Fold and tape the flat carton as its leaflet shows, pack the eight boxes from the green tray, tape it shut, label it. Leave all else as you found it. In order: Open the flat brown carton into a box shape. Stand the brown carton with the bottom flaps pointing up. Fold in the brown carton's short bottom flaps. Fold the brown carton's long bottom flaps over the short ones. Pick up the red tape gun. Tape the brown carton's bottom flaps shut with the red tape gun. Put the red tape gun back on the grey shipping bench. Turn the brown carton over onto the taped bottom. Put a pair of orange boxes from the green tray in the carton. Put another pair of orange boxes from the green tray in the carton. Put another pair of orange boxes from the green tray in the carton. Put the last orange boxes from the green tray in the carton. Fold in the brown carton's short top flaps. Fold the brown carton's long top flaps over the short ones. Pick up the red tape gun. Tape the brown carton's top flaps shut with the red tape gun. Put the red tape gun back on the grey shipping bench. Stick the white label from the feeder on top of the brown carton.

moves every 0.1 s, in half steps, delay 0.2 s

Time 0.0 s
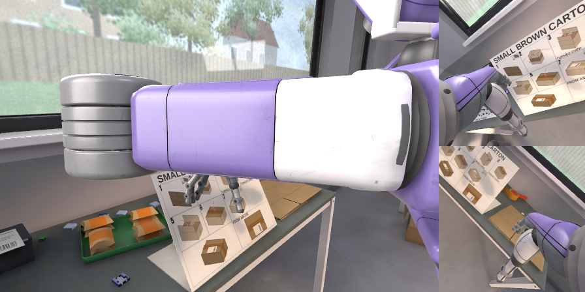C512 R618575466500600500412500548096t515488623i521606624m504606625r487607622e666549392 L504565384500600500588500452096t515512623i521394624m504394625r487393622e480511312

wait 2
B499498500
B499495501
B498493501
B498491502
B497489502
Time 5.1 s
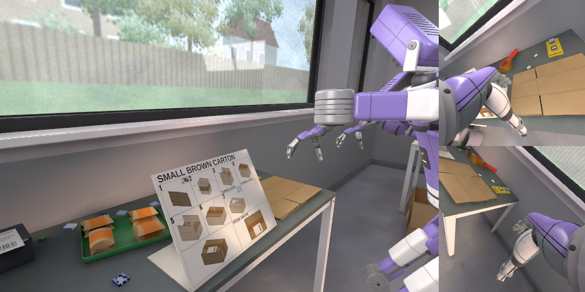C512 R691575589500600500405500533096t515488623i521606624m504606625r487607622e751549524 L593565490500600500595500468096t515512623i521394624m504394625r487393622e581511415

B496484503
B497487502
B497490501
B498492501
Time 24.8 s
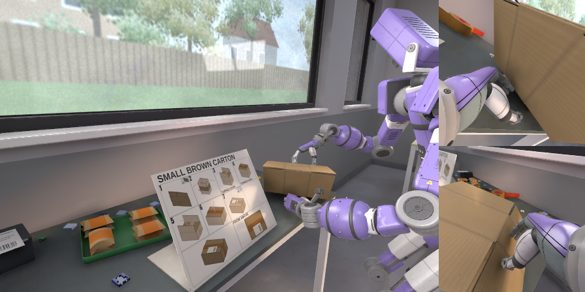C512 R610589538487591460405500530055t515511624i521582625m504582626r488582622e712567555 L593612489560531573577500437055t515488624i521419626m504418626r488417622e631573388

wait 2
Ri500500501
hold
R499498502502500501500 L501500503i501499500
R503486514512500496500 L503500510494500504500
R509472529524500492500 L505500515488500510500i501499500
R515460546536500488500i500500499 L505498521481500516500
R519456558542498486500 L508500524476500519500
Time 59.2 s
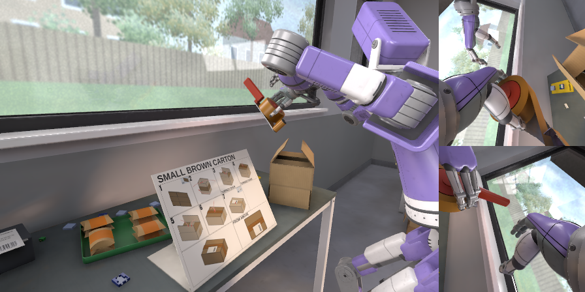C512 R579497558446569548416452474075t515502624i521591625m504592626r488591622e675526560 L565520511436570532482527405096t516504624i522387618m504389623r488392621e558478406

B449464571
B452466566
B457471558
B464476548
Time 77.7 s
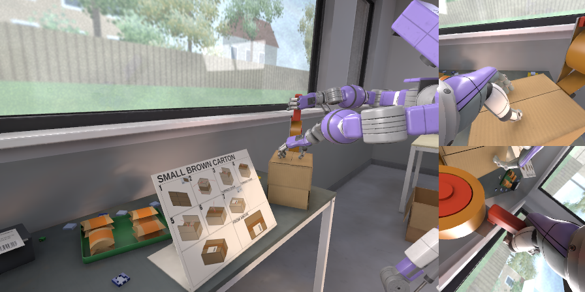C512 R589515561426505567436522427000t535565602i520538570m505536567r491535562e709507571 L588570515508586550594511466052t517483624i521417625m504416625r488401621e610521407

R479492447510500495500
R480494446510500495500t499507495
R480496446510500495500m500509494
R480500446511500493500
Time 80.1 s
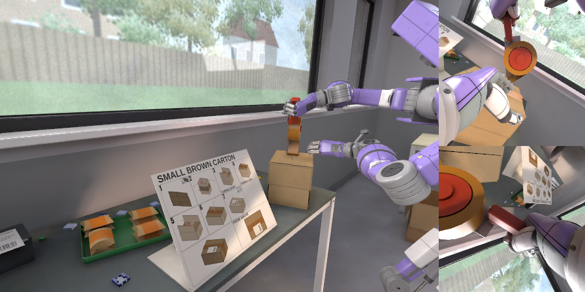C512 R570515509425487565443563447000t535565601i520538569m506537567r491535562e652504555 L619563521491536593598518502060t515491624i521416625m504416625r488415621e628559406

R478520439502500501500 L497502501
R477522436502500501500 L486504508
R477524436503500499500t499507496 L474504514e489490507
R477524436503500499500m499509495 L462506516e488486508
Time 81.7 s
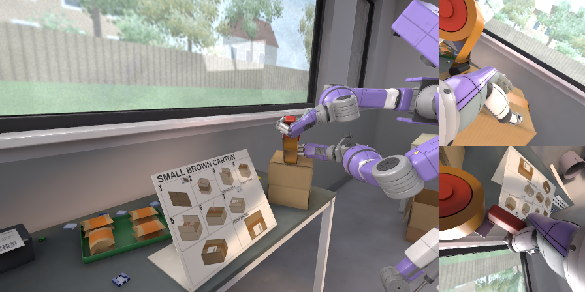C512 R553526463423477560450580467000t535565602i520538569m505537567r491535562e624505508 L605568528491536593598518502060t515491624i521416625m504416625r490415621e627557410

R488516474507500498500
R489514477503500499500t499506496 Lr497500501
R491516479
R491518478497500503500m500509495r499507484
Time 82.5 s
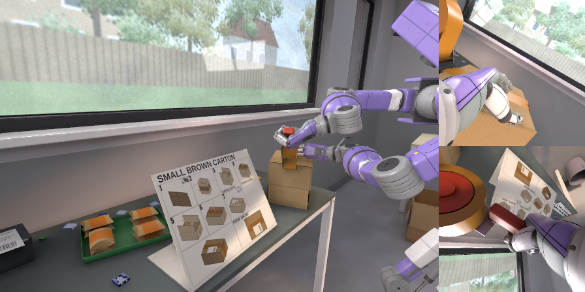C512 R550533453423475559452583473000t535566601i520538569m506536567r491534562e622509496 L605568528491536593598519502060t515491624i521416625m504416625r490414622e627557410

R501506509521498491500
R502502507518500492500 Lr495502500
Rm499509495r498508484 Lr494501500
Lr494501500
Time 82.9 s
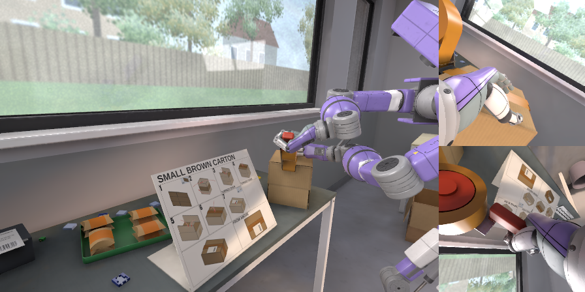C512 R550535454422472557454586479000t535567601i520539569m506536567r491534562e622510495 L605568528492536593598519501060t515491624i521416625m504416625r489415622e627557410

Rt498503498
R498500506m499509495
R498510506e500514504
R499522504i499507483e501526503
R500528504510498495500t499502498m499509495e502528501
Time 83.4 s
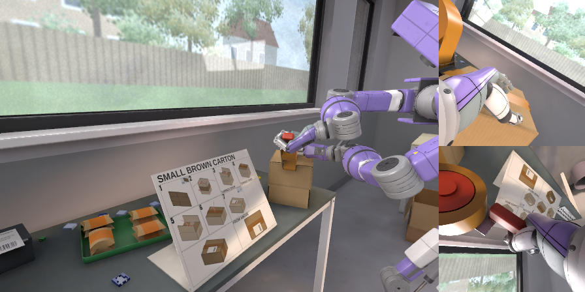C512 R550536454423472557454586479000t535566601i520539569m506536567r491534562e622511495 L605568528492535593598519501060t515491624i521416625m504416625r488415622e627557410

R500526504510498495500e502524501
R500528506r498508485e503524503 Lr495501500
R500528506e504526501
R498526506e504524501
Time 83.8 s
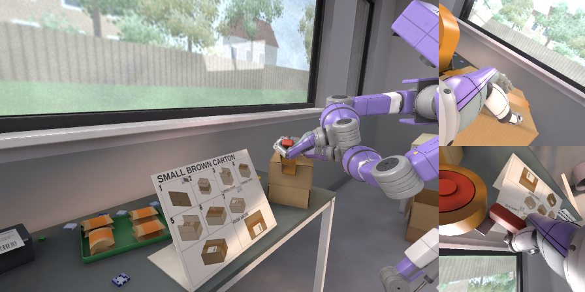C512 R550542454423472557454586479000t535566600i520539569m506536567r491534562e623518495 L605568528492535593598519501060t515491624i521416625m504416625r488415622e627557410

R499524508508498496500t499502499r499508485e504522506 Lr495500500
R506500524498498499500
R513472541489498502500i499508483
R515458551483498505500
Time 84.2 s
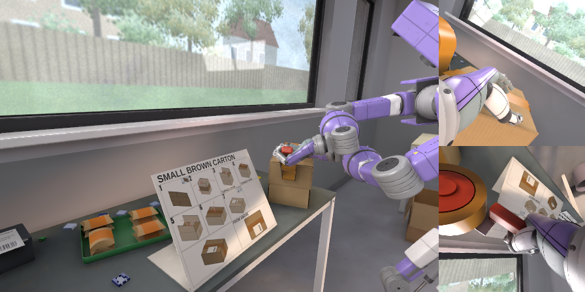C512 R551545455423473558452585477000t535566600i520539569m506536567r491534562e624522497 L605568528492535593598519501060t515491624i521416625m504416625r487416622e627557410

R517456553481498506500
R515458552483498505500
R515460552483498505500 Lr495500500
R515462552483498505500
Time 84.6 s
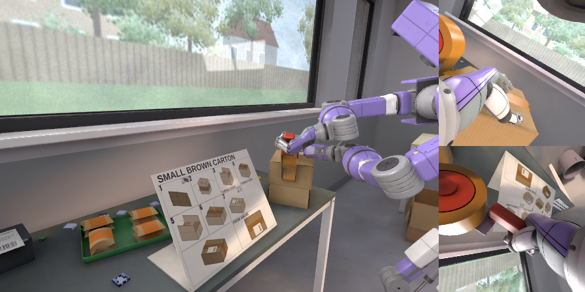C512 R554537464425480562447575461000t535566600i520539569m506536567r491534562e625521511 L605568528492535593598519501060t515491624i521416625m504416625r487416622e627557410

R513468545485498505500t498502499
R499486508 Lr495499500
R485502467r498508486
R478498445513498494500t499502499i499508483m499509495
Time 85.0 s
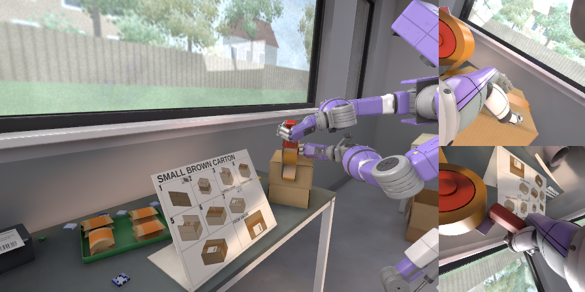C512 R556532471426485565443566450000t535566601i520539569m506536567r491534562e628520519 L605568529492535593598520501060t515491624i521416625m504416625r487415621e627557410

R477488440515500493500
R482482451514500492500
R486486463511498493500m499509495e489478460
R491490479 Lr495501500
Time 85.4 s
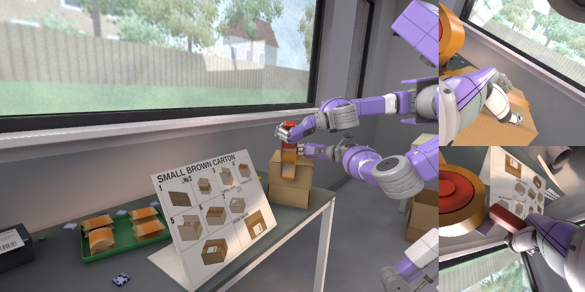C512 R552530460425482564445571456000t535565601i520539569m505537567r490534562e624519507 L605568528492535593598519501060t515491624i521416625m504416625r487414621e627557410

Rt499503499
R499500502501500498500
R499500502
Lr495501501
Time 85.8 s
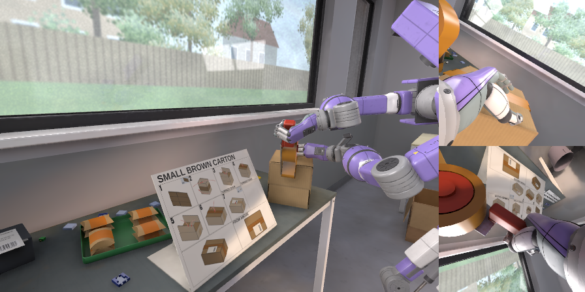C512 R551529457424481563446572457000t535565602i520539569m505537567r490534562e624517504 L605568528492536593598520501060t515491624i521416625m504416625r487414621e627557410

hold
R499494504499498497500 L497506497t500505500i500495500m500495500r495496501
R495486507495496496500r499508486 L497494497t500511500i500489500m500489500r494489500
R493472514489492494500 L506482496t500516500i500486500m500484500r494483499
R491458518482488491500 L523472496t500517498i500484499m500483500r494476498e491490501
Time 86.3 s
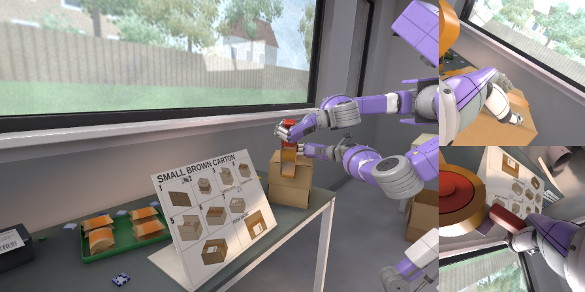C512 R551528458424483562447571454000t535565602i520539569m505537567r490534562e624516506 L605567528492536593598519502069t515495624i521411625m504411625r485411622e626557410

R492446523476484489500 L539468493497500501500t500517495i500483495m500483497r503481496e493490502
R488440526474482490500 L548470490494498504500t500516493i500483492m500483493r505487494e499496504
R488440527474482490500 L542472484488496510500t499517491i500484490m500486492r506489492e497492508
R488444526474482490500t499503497 L528472476479492518500t498517489i500483488m500483488r504489491e486480508
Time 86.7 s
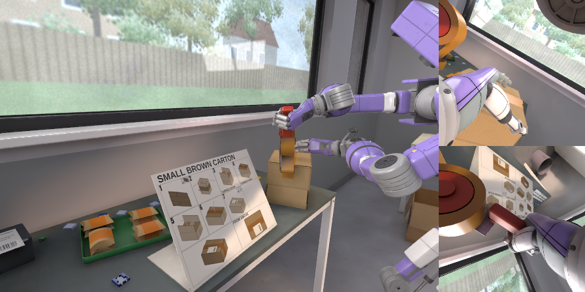C512 R548518462417497555456565438000t535565602i520539569m505537567r490534562e625513515 L612561526490538592598520502096t515517620i521390621m504389622r484386618e625555410

R488442526476482491500 L511466470469490527500t499514490i500486489r502487489e477466511
R489448524477484492500i500508483 L498464465460490534500t501508493m500490492r501490492e472454513
R489450524477484492500t499503498 L492464463456488539500r500494495e470448517
R490450522476484491500 L490464462453488540500t501502497e473444520
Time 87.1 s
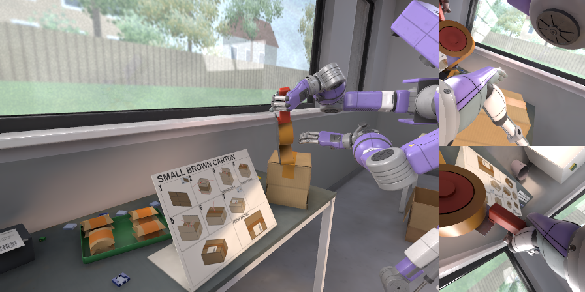C512 R546507467411511544468554422000t535566601i520539569m505537567r490534562e629509524 L614555520477553581593537502096t514535609i521372608m504372610r487371606e621549412

R490452522478484490500 L488466464453488540500e477444521
R490454520479486492500 L485466465453486540500e479442522
R490460520481488493500 L481466465453486540500e482440521
R492464516483490494500m500509495 L475466465453486540500e483438517
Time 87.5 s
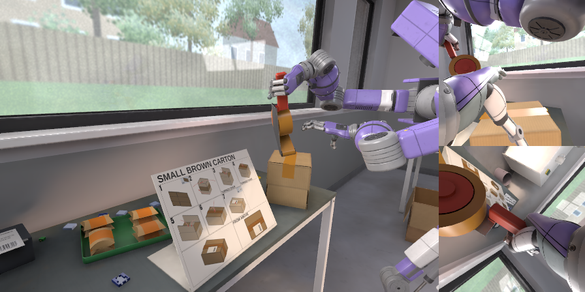C512 R543498471407522530480540411000t535566601i520539569m505537567r490534562e631507529 L611548511452566557578562493096t515537606i521370607m504370608r487369605e616537416

R496474511489492494500 L466468466454486538500e483438511
R498486506495494496500 L458470469454488536500e485440505
R499492504497498497500t500504498 L451470471454488538500e487436501
R499496502 L443470468453486540500e488436498
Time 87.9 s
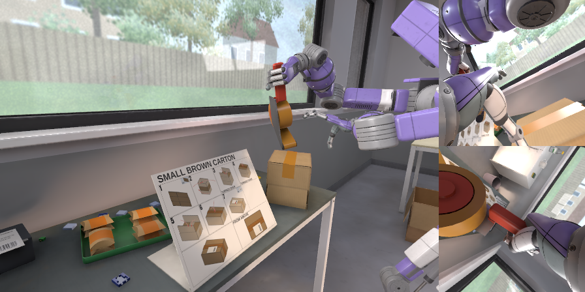C512 R542493473406527522487532406000t535566601i520539569m506537567r490534562e632505531 L603541503429564529559577476096t515537606i521370607m504370608r487369605e613524419

R500498500501500498500 L442472468453486540500e491440495
L441472470456486539500e492458486
Rt499504498 L439470469456488539500e494484476
L441474470459488536500e492500469
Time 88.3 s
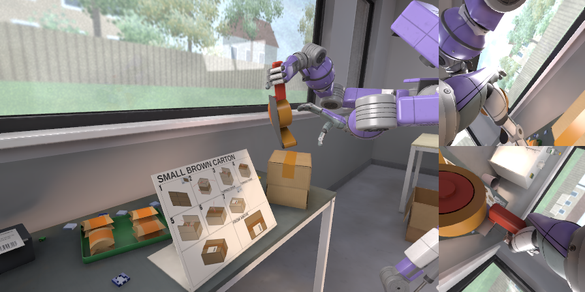C512 R542492473406527522487532406000t535566601i520539569m506537567r490534562e632505531 L590534495411545502539580454096t515537606i521370607m504370608r487369605e611512417

L450470473469492527500e494504466
Rm499509495 L459466478479494518500e494502466
Rt498504498 L468466484490496509500e495504468
L474470488e497506473
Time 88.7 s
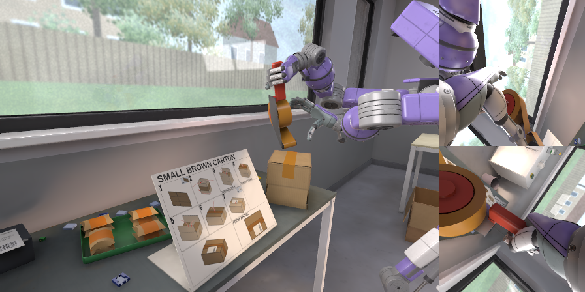C512 R542492473406527522487532406000t535566602i520539569m506537567r490534562e632505531 L579527489404525487527573438096t515537606i521370607m504370608r487369605e609512410

L484478492
hold
Rt499504497
hold
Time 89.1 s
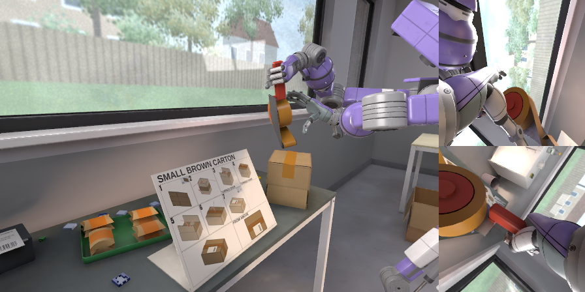C512 R542492473406527522487532406000t535565602i520539569m505537567r490534562e632505531 L575523487404524486527573437096t515537606i521370607m504370608r487369605e609513407

hold
L486500493499502502500t500495505i500505504m500505504r500505505
Rt499503497 L471502485497502503500
L463502480499500504500i500504504m500504504r500505504
L464502482t500498502i500499499m500499500
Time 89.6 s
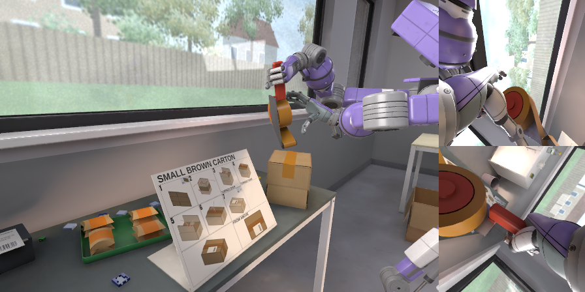C512 R542492473406527522487532406000t535566601i520539569m505537567r490534562e632505531 L572523486403522487526572436096t515533609i521374610m504373611r487373608e608513404

Rt499503498 L464500482t500495502i500502501m500501500
L468500484t500501500i500501501m500501501e499490480
Rr499508485 L478500490t500498501m500502501e498490489
Lt500491506i500505503m500504502e500496496
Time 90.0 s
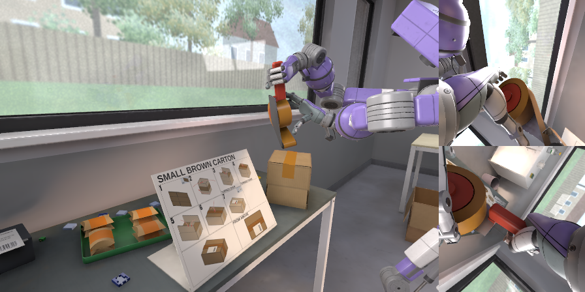C512 R542492473406527522487532406000t535566601i520539569m505537567r490534562e632505531 L565523482403522487525573436096t515530612i521376611m504375612r487375609e608512400

L500500500t500500501i500501501m500501501
Lt500498501i500502501m500501501
Lt500505497i500498499m500498500
Lt500503498
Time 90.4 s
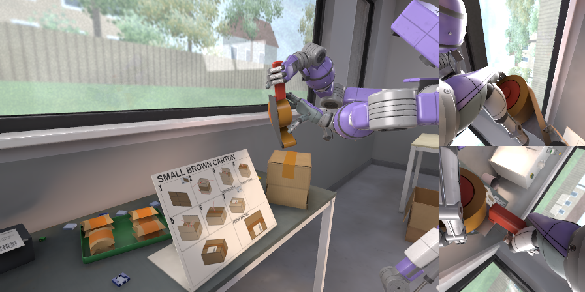C512 R542492473406527522487532406000t535566601i520539569m505537567r491534562e632505531 L564523482403522487525573436096t515527614i521378613m504377614r487375610e608512399

Lt500498501i500503503m500504504r500505504
L501498503t500496502m500505504
L501496503i500504504m500506504r500505504
Rm499508494 L499496502i500505504m500506504r500505504
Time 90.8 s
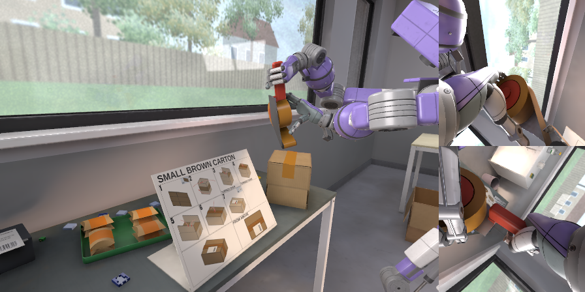C512 R542492473406527522487532406000t535566601i520539569m505537567r491534562e632505531 L564523482403522487525573436096t515527614i521379615m504379617r487379612e608512399

L499498502i500504503m500506504r500505504
L499498502t500500501i500501500m500505504r500506504
Lt500498502m500506503r500506504
Rt499503499i500509483 L499498502t500496502m500506503r500507503
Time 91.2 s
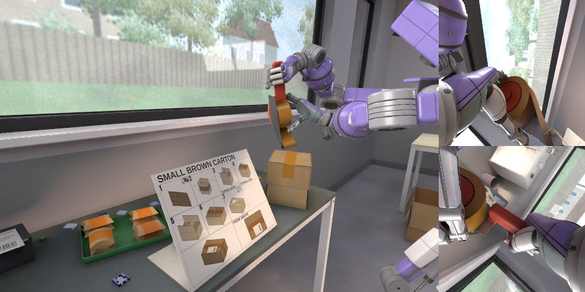C512 R542492473406527522487531406000t535566601i520539569m505536567r491534562e632505531 L564522482403521487525573436096t515525616i521382618m504386621r488385617e608511400

Rm499509495 L499498502t500495503m500504502r500507503
Lt500496503m500500499r500506502
Lt500496502m500499499r500504501
Lt500497502r500499500
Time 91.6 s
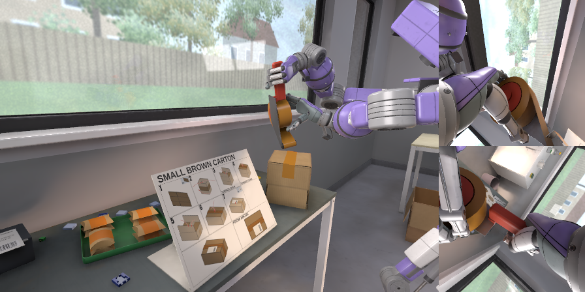C512 R542492473406527522487531406000t535565602i520539569m505537567r491534562e632505531 L564522483403521487525573436096t515520619i521382617m504389623r488393621e608511400

Lt500494503
hold
Rr499508486 Lt500494503
Lt500491503i500504502m500503501
